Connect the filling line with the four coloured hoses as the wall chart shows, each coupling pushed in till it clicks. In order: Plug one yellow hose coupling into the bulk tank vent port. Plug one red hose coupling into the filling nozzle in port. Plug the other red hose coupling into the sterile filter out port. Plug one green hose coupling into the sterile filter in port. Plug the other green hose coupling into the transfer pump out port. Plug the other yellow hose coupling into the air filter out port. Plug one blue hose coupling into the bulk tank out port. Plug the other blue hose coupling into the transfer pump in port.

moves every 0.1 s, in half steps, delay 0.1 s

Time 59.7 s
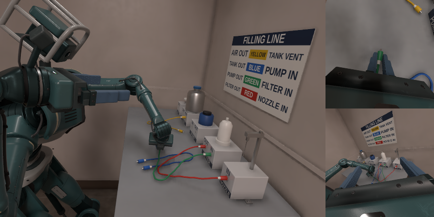C517 R475523360571507570569508428110e432594320 L510622485501573569600500498015e471547501

hold
hold
L505488505500508500500
L510476508500516500500
L517462513500522500500
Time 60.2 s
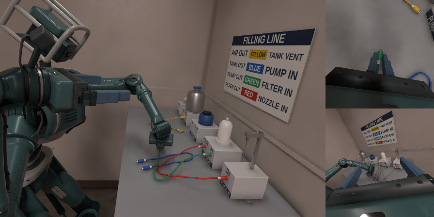C517 R475523360571507570569508428110e432594320 L511621485503573569600500496015e471546502

L522456516500530500500
L526456519500534500500
L529462521502536498500
L531470524502536498500
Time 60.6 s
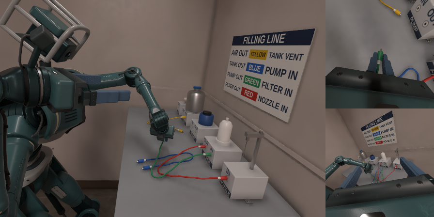C517 R475523360571507570569508428110e432594320 L516612489519573566596500472015e469538508

L534476526500534500500
L536480527500534500500
L536486527500536500500e483478538
L536490527500536500500
